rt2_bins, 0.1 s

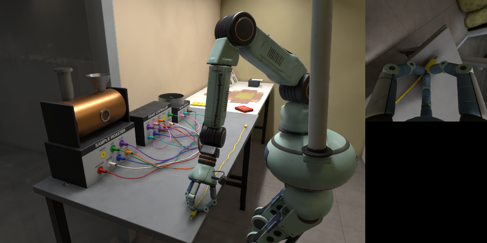R 237 455 7, 3 58 -81, 88 36 29, 10, tips 0 -11 132, 13 9 132, -10 6 132. Base. Camera 4 1033 534, 40 -85 -34, -91 -42 -1

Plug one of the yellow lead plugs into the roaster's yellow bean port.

0 128 128 128 128 128 128 240 128 130 128 128 128 128 126 129 128 128 128 128
